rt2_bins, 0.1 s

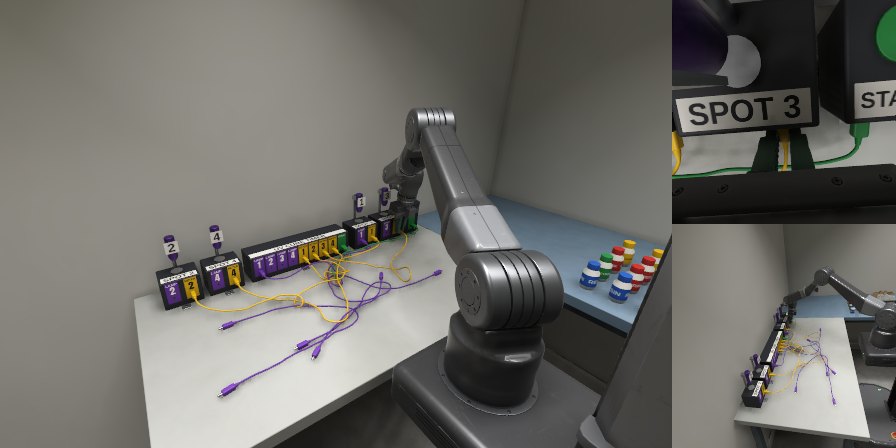R 694 -368 43, 19 0 -98, 0 -100 0, 11. Base. Camera -173 452 585, 78 -48 -40, -53 -85 -2

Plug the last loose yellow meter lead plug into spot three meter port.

0 128 128 128 128 128 128 255 128 128 128
